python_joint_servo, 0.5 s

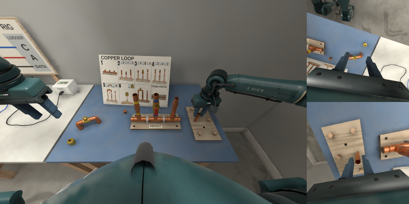R joints 86 60 -97 111 -95 81 -127, 416 -262 76, -2 2 -100, 3 100 2, 25. L joints 101 78 -81 127 -76 105 -129, 329 319 240, 1 1 -100, 0 100 1, 52. Torso joints 372. Base. Head -4 46. Camera 110 -6 501, 69 -5 -72, -7 -100 0
right.servo_j([1.494, 1.045, -1.686, 1.945, -1.650, 1.413, -2.210])
right.gripper.move(0.025)
left.servo_j([1.767, 1.366, -1.407, 2.214, -1.329, 1.831, -2.259])
left.gripper.move(0.052)
torso.move(0.372)
base.move(0.000, 0.000, 0.000)
head.move(-0.069, 0.803)

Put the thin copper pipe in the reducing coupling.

right.servo_j([1.472, 1.041, -1.694, 1.938, -1.672, 1.390, -2.210])
right.gripper.move(0.000)
head.move(-0.070, 0.803)
